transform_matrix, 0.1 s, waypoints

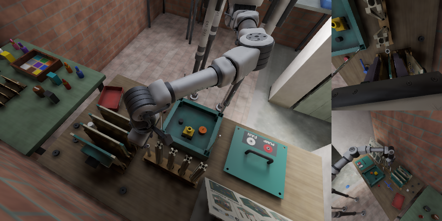R 884 -110 216, -2 -1 -100, 100 3 -2, 32. Base. Camera 1059 35 748, -50 -22 -84, -45 89 3
matrix: -0.025 1.000 -0.015 0.884 1.000 0.025 -0.006 -0.110 -0.006 -0.016 -1.000 0.216; gripper: 0.032
base: 0.000 0.000 0.000

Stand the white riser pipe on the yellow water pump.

matrix: -0.026 1.000 -0.006 0.886 1.000 0.026 -0.005 -0.110 -0.005 -0.006 -1.000 0.189
base: 0.000 -0.001 0.000
